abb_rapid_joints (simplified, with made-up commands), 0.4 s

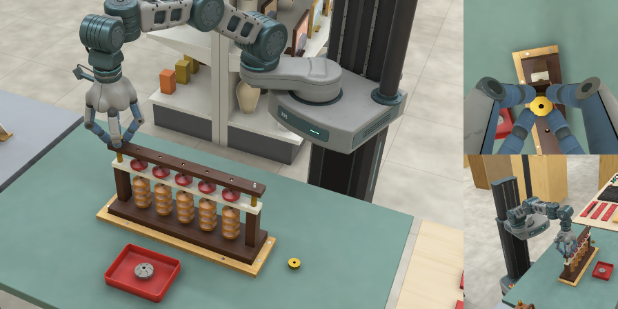R joints 50 -48 48 42 -23 90 -124, 665 -120 226, 0 0 -100, -82 58 0, 25, tips 0 -21 157, 22 0 157, 0 22 157, -21 0 158. Torso joints 589. Base. Camera 1262 828 1044, -56 -54 -62, -70 71 1
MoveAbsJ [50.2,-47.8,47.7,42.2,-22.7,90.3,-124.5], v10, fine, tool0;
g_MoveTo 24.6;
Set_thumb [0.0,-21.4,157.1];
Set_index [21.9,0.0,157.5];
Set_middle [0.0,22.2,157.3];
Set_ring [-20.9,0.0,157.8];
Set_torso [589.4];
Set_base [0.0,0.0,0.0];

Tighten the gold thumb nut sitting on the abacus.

MoveAbsJ [46.8,-46.2,42.2,51.1,-3.7,86.7,-88.6], v100, fine, tool0;
g_MoveTo 5.9;
Set_thumb [0.0,-10.3,152.0];
Set_index [4.7,0.0,148.5];
Set_middle [0.0,4.5,148.9];
Set_ring [-4.3,0.0,148.7];
Set_torso [587.1];
